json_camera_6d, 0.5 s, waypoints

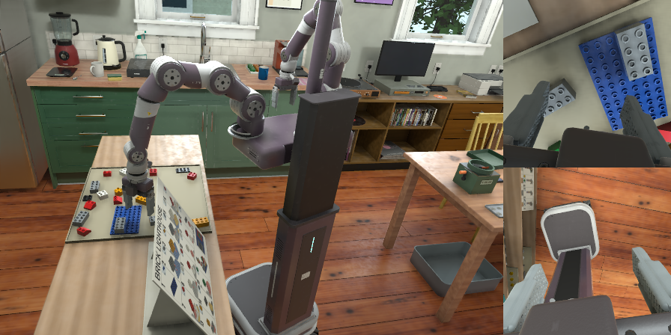R 149 -302 1689, -8 87 49, 84 -21 50, 94. L -395 143 1266, -9 87 49, -93 -25 26, 79. Base. Camera 866, 8 -86 -50
{"right": {"position": [0.149, -0.302, 1.689], "rotation": [-0.536, -0.456, 0.710, 0.840, -0.208, 0.501], "gripper": 0.094}, "left": {"position": [-0.395, 0.143, 1.266], "rotation": [-0.351, 0.434, -0.830, -0.932, -0.249, 0.264], "gripper": 0.079}, "base": [0.000, 0.000, 0.000]}

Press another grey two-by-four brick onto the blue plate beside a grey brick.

{"right": {"position": [0.149, -0.302, 1.689], "rotation": [-0.536, -0.457, 0.710, 0.840, -0.207, 0.501], "gripper": 0.094}, "left": {"position": [-0.354, 0.145, 1.287], "rotation": [0.242, 0.497, -0.833, -0.966, 0.046, -0.254], "gripper": 0.079}, "base": [0.000, 0.000, 0.000]}
